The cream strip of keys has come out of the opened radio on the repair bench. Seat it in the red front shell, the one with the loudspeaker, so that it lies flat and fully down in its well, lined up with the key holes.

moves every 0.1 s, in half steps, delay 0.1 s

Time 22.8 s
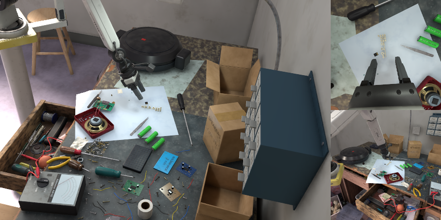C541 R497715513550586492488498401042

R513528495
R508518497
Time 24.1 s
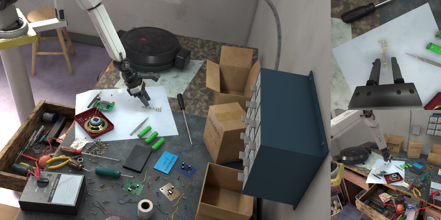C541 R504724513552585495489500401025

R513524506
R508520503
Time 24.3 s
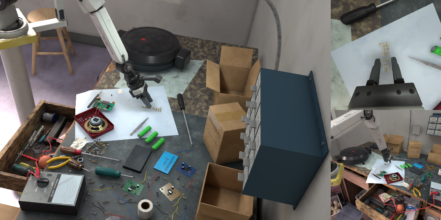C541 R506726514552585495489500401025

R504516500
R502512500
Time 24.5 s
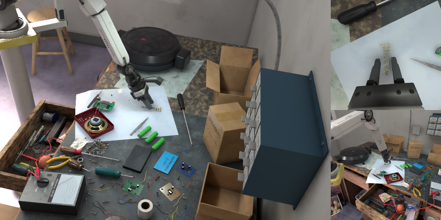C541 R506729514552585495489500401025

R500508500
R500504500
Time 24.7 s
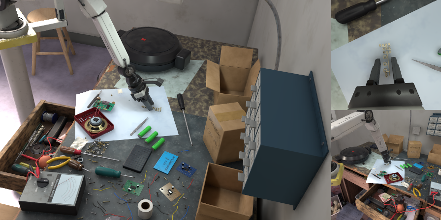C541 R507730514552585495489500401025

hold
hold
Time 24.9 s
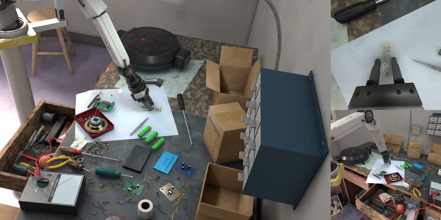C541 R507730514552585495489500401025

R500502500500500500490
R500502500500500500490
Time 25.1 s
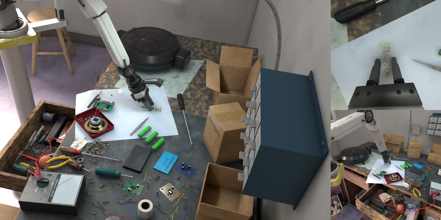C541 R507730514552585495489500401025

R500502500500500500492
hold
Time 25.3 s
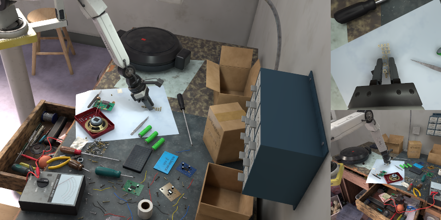C541 R507730514552585495489500401013

hold
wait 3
R498486500
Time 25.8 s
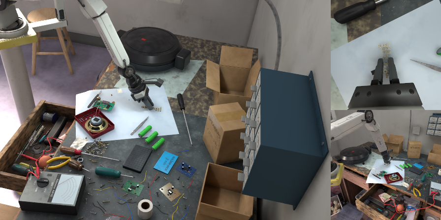C541 R507730514552585495489500401012

R496468500500502500500
R489452493504518502500
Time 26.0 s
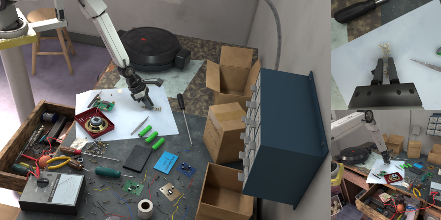C541 R506729514552585495489500401012

R475448487509536507500
R464454482513550510500
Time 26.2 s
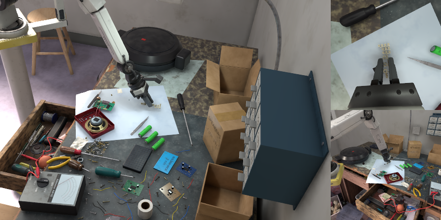C541 R505724513552585493484501401012

R456464479513558512500
R453474476512560514500
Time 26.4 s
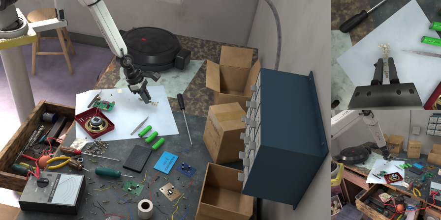C541 R502719511547587488467505406012

R455482476511558511500
R455488476509560511500
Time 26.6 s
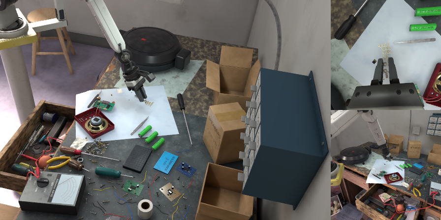C541 R497716509539590483447507416012

R453490476507562511500
R453494476505564511500
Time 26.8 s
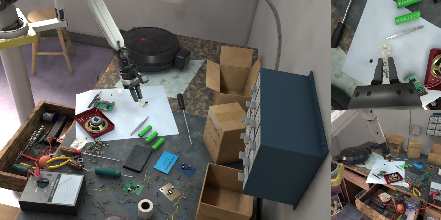C541 R492715506532592478429508430012

R455496476503564508500
R454498478501564508500
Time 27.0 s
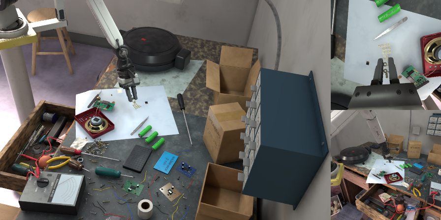C541 R487714504522594474414506449012

R452500478499564508500
R452502478497566508500
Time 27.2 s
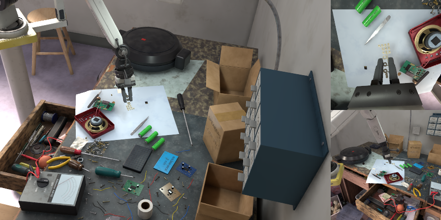C541 R481714501510595469403503476012

R452502478495566507500
R452504478491564507500
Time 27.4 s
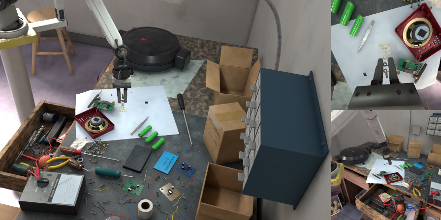C541 R477714499503595468400501494012

R452504478489564507500
R450506478487564507500
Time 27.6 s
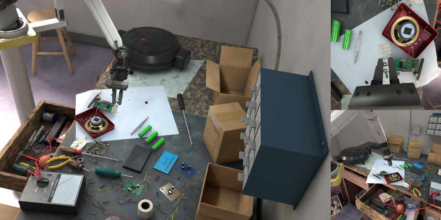C541 R471714497492594465402498518012

R448508478487562507500
R450508480487556507500
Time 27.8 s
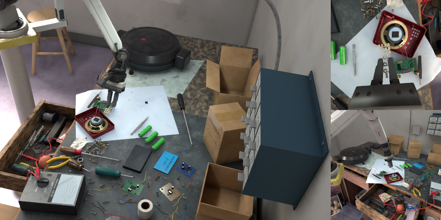C541 R466715494482592464409498541012

R458506481487548507500
R466508484489538507500
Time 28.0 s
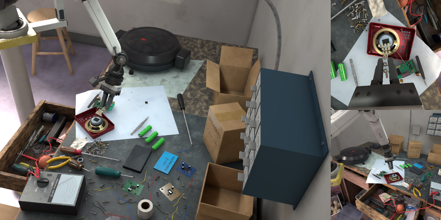C541 R461716492472589465420498559012

R471508488493528505500
R479504491496518503500
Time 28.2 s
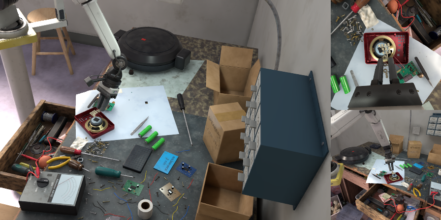C541 R457716490464587466430499571012

R487502494496512502500
R492502497498508502500
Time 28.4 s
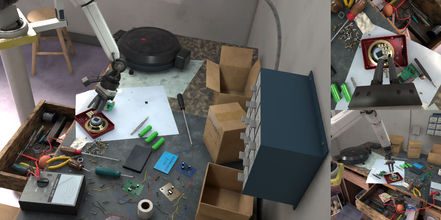C541 R454717489461586467435499576012

R494502497
R498502498500502500500
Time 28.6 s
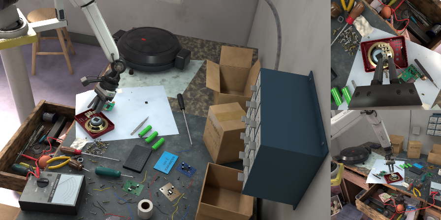C541 R453717489459585468437500578012

hold
R500500500
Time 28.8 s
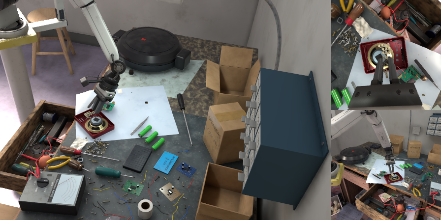C541 R453717489459585468438499579012

hold
hold
R492498503
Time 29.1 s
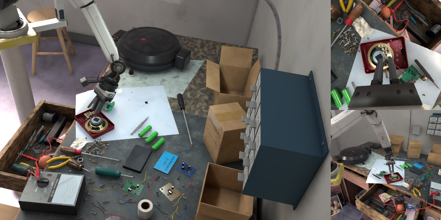C541 R453717489459585468438500579012

R483498508
R476500511
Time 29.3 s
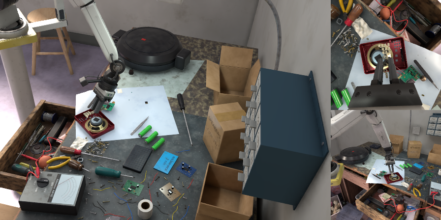C541 R452717489459586468438500579012

R470502513
R468508512498498500500
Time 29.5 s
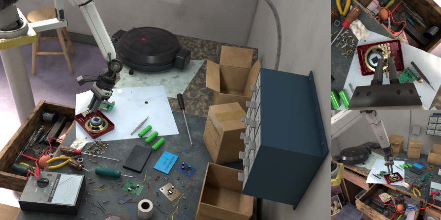C541 R449717491459586468438500579012

R472514513
R482522512
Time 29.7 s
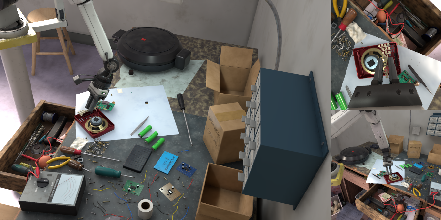C541 R445719492460585467437500578012

R489528509
R495530505
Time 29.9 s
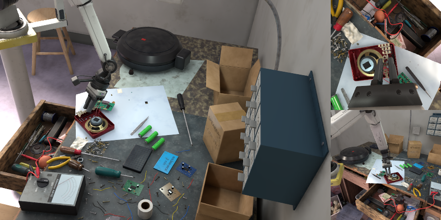C541 R444721493459585467437500578012

R502528504
R502522502
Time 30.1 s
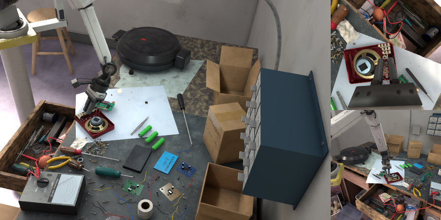C541 R444724494459585467438500578012

R502518502
R502516500
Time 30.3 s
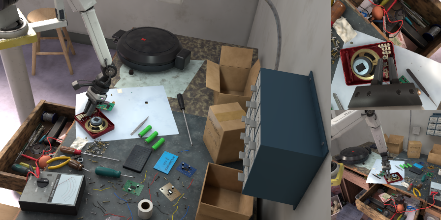C541 R444726494459585467437500578012

R502512500
R500508500
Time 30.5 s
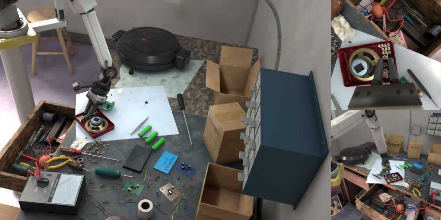C541 R444728494459585467437500578012

R500506500
hold
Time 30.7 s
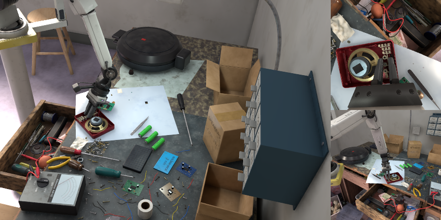C541 R444729494459585467437500578012

hold
hold
R500500500500500500510
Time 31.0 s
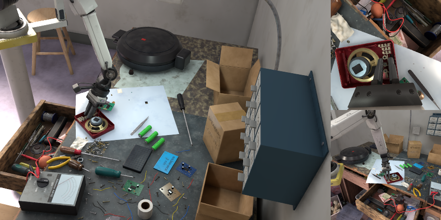C541 R444729494459585467437500578012

R500500500500500500503
hold
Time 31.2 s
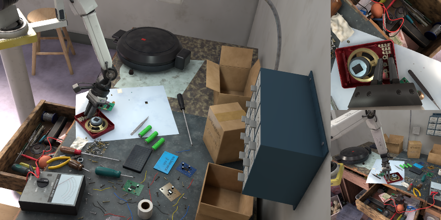C541 R444729494459585467437500578019

hold
hold
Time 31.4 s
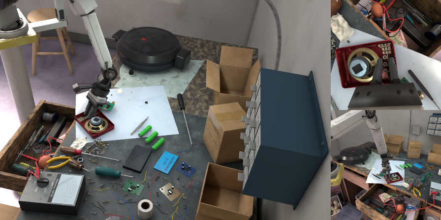C541 R444729494459585467437500578015

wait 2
R500496500
R500490500
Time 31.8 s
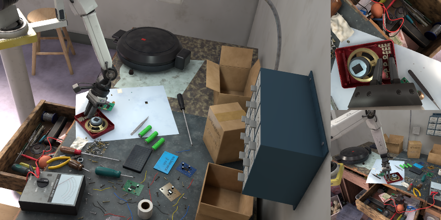C541 R444729494459585467437500578015

R500480500
R500474500
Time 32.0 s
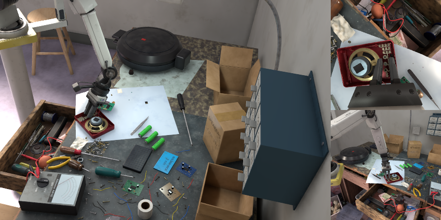C541 R444728494459585467437500578015

R500474500
R500476500
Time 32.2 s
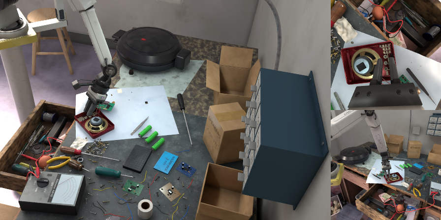C541 R444725494460585467438500578015

R500486500
hold
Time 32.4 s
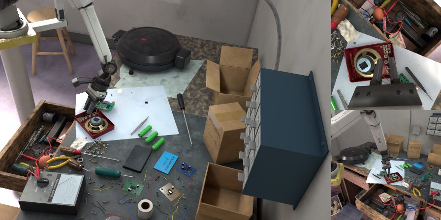C541 R444722494460585467437501578015

hold
R500486500500500502540
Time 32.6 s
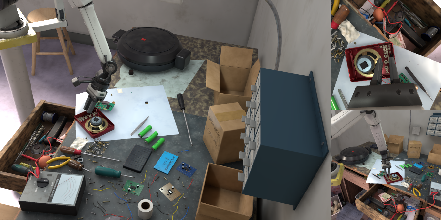C541 R444722494459585467437500578015

R502468502500500502540
R505448505500500500540
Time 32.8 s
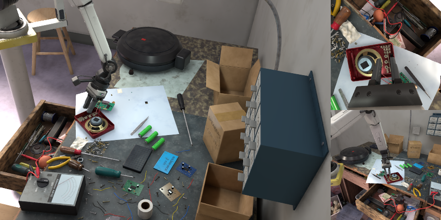C541 R444720494459585467437500578030

R509434507500500500527
R511434507
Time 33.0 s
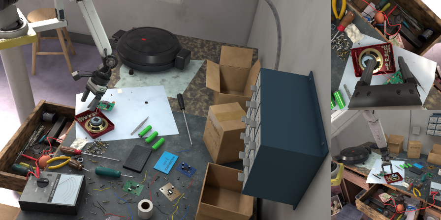C541 R445714494459585467437500578065

R509444507
R507458507
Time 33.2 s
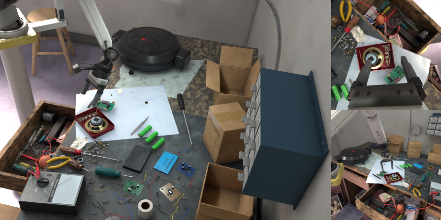C541 R446707495459585467437500578068

R505470505
R504482502
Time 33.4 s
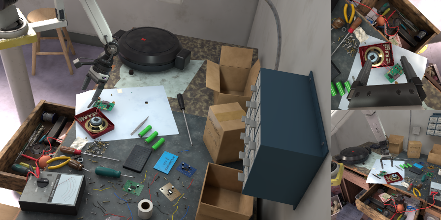C541 R447703496459585467437500578068

R502490502
R502494502
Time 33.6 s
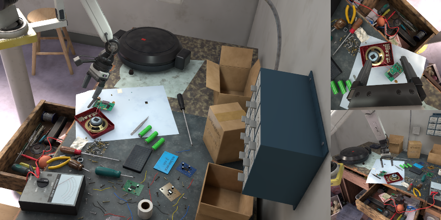C541 R447701496459585467437500578068

hold
hold
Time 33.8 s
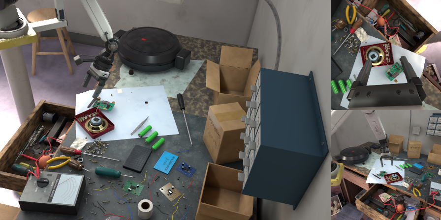C541 R447701496459585467437500578068

hold
hold
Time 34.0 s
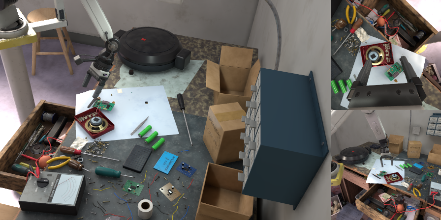C541 R447701497459585467437500578068

hold
hold
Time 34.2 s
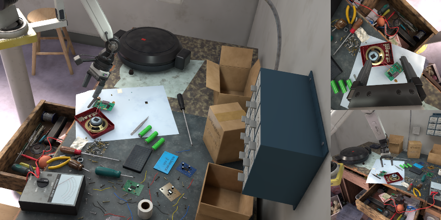C541 R447701496459585467437500578068

hold
hold
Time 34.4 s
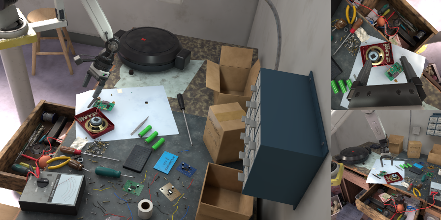C541 R447701496459585467437500578068

hold
hold
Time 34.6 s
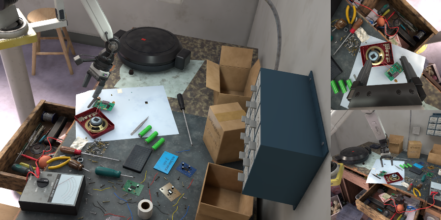C541 R447701496459585467437500578068

done
